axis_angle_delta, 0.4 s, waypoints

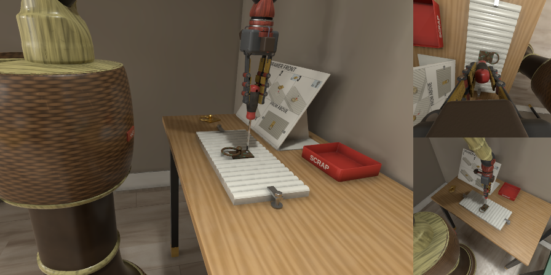R 546 71 189, -1 0 -100, -88 -47 1, 31. Base. Camera 430 -694 358, -2 93 -37, 100 3 4

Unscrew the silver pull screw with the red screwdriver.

position: 0.0 0.0 -0.5; rotation: -0.01 -0.01 -1.00 41.1; gripper: 0.0
base: 0.0 0.0 0.0
